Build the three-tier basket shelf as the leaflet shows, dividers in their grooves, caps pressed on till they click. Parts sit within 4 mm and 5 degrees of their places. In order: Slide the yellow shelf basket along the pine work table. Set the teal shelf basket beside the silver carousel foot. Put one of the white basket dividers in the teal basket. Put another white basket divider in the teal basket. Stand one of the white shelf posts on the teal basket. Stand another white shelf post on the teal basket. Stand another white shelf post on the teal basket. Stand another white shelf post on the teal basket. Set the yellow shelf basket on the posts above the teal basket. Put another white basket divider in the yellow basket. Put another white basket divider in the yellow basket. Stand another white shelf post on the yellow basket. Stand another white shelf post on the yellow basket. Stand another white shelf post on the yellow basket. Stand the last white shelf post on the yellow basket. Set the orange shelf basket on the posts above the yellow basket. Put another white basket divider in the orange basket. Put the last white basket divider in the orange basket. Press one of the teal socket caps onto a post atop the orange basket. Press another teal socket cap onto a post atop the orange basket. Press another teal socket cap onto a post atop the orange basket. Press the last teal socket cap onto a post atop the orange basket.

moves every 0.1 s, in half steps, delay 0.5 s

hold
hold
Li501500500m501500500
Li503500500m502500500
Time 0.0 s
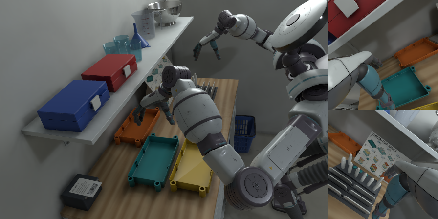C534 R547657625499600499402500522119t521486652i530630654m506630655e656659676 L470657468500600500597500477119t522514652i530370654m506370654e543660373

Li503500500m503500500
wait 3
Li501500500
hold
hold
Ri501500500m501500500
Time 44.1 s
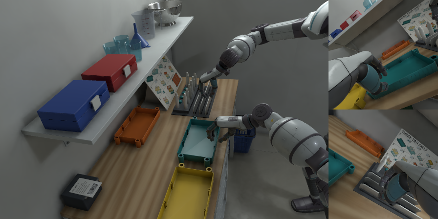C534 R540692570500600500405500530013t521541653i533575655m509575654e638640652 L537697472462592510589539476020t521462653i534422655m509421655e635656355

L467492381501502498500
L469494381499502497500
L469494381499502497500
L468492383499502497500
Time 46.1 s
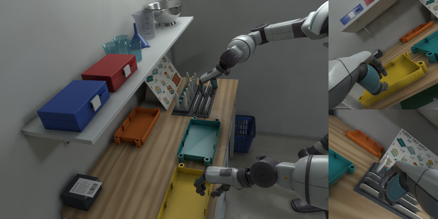C534 R540693570500600500405500530013t521541653i533575655m509575654e638640652 L517696403467594510589534471020t521462653i534422655m509421655e654625334

R500518500t500505500i500494500m500495500
Rt500505500i500494500m500497501
Rt501504499i500498499m500501500
Rt501511496i499496498m500499499
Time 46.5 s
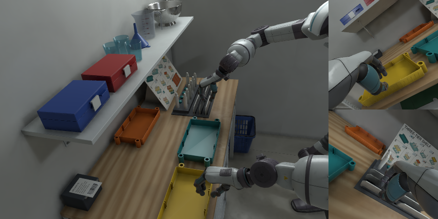C534 R539702570500600500405500532009t521543653i533573655m509573655e639644651 L517696403467594510590534471020t521462653i534422655m509421655e654625334

Rt502518493i498493496m500496497
Rt502518493i498492496m500495497
R503504499t502518493i498491496m500494497
R503496499
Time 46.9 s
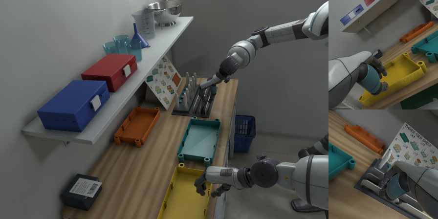C534 R539703570499600501405499532001t521546654i534567655m509567654e640645651 L517696403467594510589534471020t521462653i534422655m509421655e654625334

R500484500t502517494m499493498
R499472502
R500472500
R500478500
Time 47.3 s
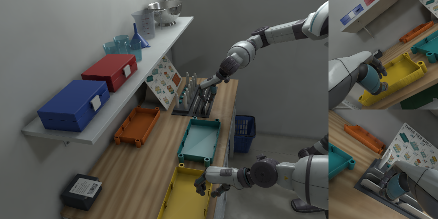C534 R539703570499600501405499532000t521549653i533568654m509568653e640645651 L517696403467594510589534471020t521462653i534422655m509421655e654625334

R500486500
hold
R500500500
hold
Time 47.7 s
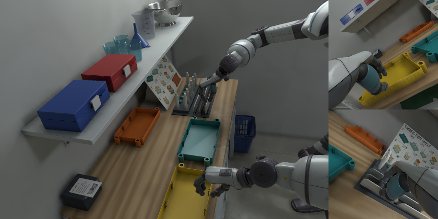C534 R539699570500600500405500532000t521549653i533568654m509568654e639643651 L517696403467594510589534471020t521462653i534422655m509421655e654625334

hold
hold
hold
Ri498491497m500492496
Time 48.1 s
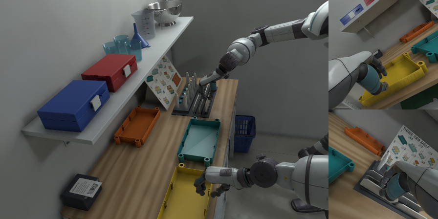C534 R539697570500600500405500532000t521549653i533568654m509568654e639643652 L517696403467594510589534471020t521462653i534422655m509421655e654625334

hold
hold
hold
hold
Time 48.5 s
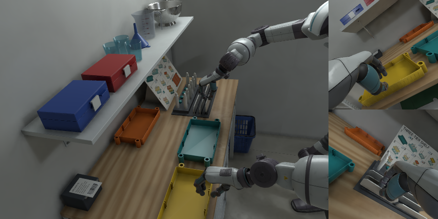C534 R539697570500600500405500532000t521549653i533568654m509568654e639643652 L517696403467594510589534471020t521462653i534422655m509421655e654625334

hold
hold
R500490500e497490503
R499480496500498500500
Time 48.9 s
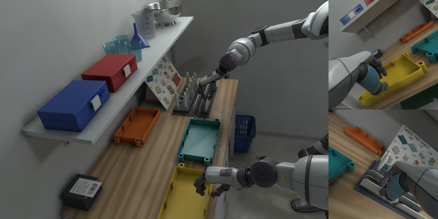C534 R539697570500600500405500532000t521548653i533567654m510567653e639643652 L517696403467594510589534471020t521462653i534422655m509421655e654625334

R498474482500492500500
R497478465498484499500
R495480446498474499500
R496480433497468501500
R493480422497464501500
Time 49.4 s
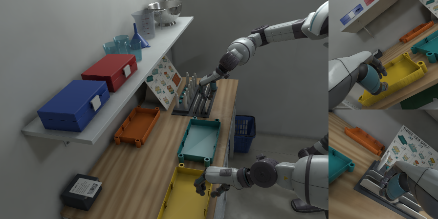C534 R539696570500600500405500531000t521548653i533567654m510567653e639642652 L517696403467594510590534471020t521462653i534422655m509421655e654625334

R492484419499460502500e465506478
R491488416499460502500e460504474
R488490418499460502500
R486492417497460501500
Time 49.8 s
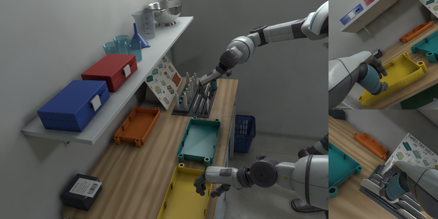C534 R539692560500600499401500516000t521548653i533567654m510567653e635643650 L517696403467594510590534471020t521462653i534422655m509421655e654625334

R483494420497458501500
R482498422497458501500
R479498425499460502500
R478500427499460502500
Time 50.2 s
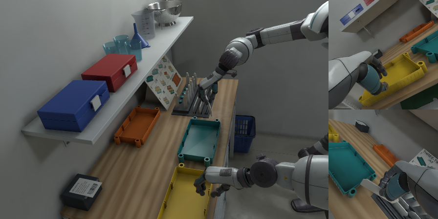C534 R536689544499600499401499489000t521548653i533567654m510567653e627644644 L517696403467594510590534471020t521462653i534422655m509421655e654625334

R477500426499460502500e457500460
R477502426499460502500e455498459
R474502428499460504500
R475504430499460502500
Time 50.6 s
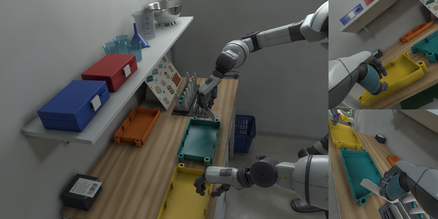C534 R533688528499600499408498461000t521548653i533567654m510567653e619647637 L517696403467594510590534471020t521462653i534422655m509421655e654625334

R473500431499460504500
R473502431499460502500
R473504430499460502500
R473500430499460502500
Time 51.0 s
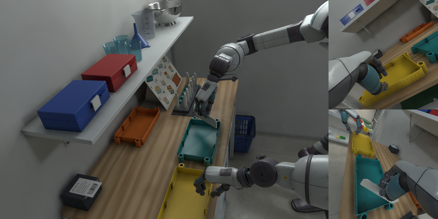C534 R528688513498600499422497437000t521548653i533567654m510567653e609647628 L517697403467594510590534471020t521462653i534422655m509421655e654625334

R473500431499460502500
R476502441499466502500
R480508453499472502500e470498452
R487514470499482502500e483500469
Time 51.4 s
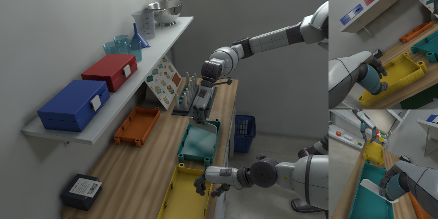C534 R522688499497600498443496418000t521548653i533567654m510567653e600647617 L517696403467594510590534471020t521462653i534422655m509421655e654625334

R491518482499490502500
R499516491
R501508498498498499500
hold
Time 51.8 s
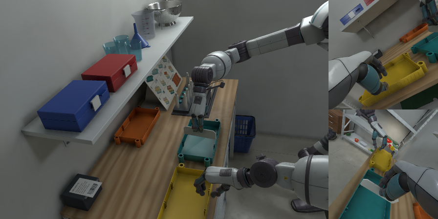C534 R517689487496600497465496406000t521548653i533567654m510567653e592647605 L517697403467594510590534471020t521462653i534422655m509421655e654625334

hold
hold
R496502499
R495506496
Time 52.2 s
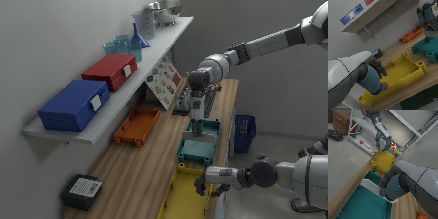C534 R516692484496600496470495405000t521548653i533567654m510567653e591648602 L517696403467594510590534471020t521462653i534422655m509421655e654625334

R497506497499500497500
Ri499492497m498491496
hold
hold
R500502500
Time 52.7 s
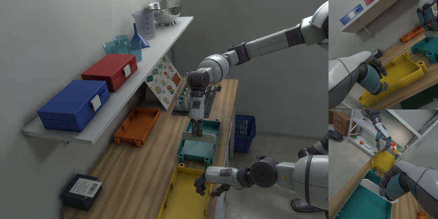C534 R516692484496600496470495405000t521548653i533567654m510567653e591648602 L517696403467594510589534471020t521462653i534422655m509421655e654625334

R500504500
R500508500
R500510500
R500512500
R500514500
